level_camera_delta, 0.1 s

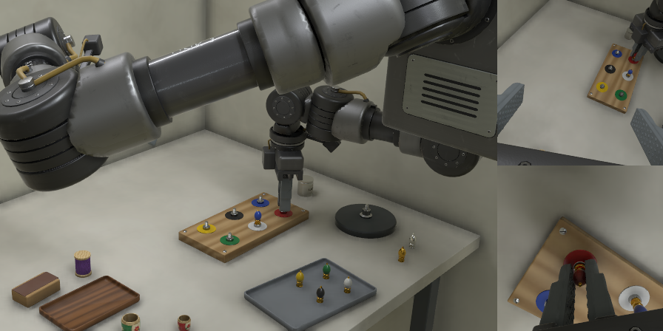R 91 729 1429, 0 100 0, 10 0 -100, 12. L -190 492 1213, 28 61 74, 90 11 -43, 110. Base. Camera 771, 1 42 91, 100 -3 0

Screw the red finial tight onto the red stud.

R500500500500559500495 L500500500 B500500500
